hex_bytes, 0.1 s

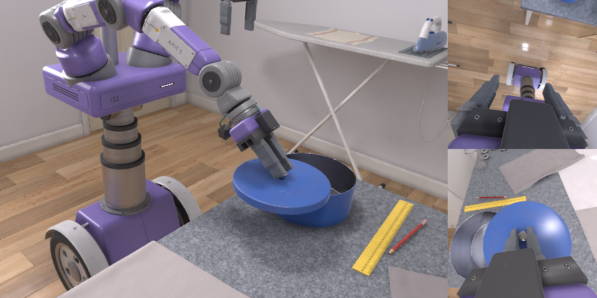R 136 407 726, 59 70 -41, -57 1 -82, 20. L 49 213 1176, 0 100 0, -66 0 -75, 94. Camera 551, 2 45 89, 100 -5 0

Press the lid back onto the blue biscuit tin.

8146E681C800800800FF5800800800800800800000
